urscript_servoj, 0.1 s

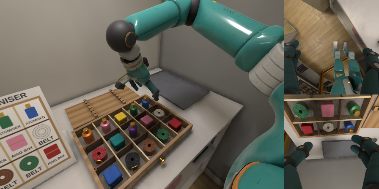R joints 102 86 -90 119 103 -106 95, 327 -376 1046, -24 -36 -90, 73 -68 8, 80, tips 0 -49 146, 12 48 146, -12 48 147. L joints 101 65 -78 98 -75 90 -35, 465 201 1062, 1 0 -100, 0 -100 0, 126, tips 0 75 145, 12 -74 147, -12 -74 147. Torso joints 487. Base. Camera 307 32 1323, 7 -81 -58, -100 -8 -2
servoj([1.7833, 1.5058, -1.5686, 2.0735, 1.7916, -1.8434, 1.6551]) # right
rq_move(93) # right
set_thumb([0.000, -0.049, 0.146]) # right
set_index([0.012, 0.048, 0.146]) # right
set_middle([-0.012, 0.048, 0.147]) # right
servoj([1.7600, 1.1285, -1.3651, 1.7173, -1.3133, 1.5715, -0.6064]) # left
rq_move(0) # left
set_thumb([0.000, 0.075, 0.145]) # left
set_index([0.012, -0.074, 0.147]) # left
set_middle([-0.012, -0.074, 0.147]) # left
set_torso([0.487])
set_base([0.000, 0.000, 0.0000])

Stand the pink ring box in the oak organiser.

halt
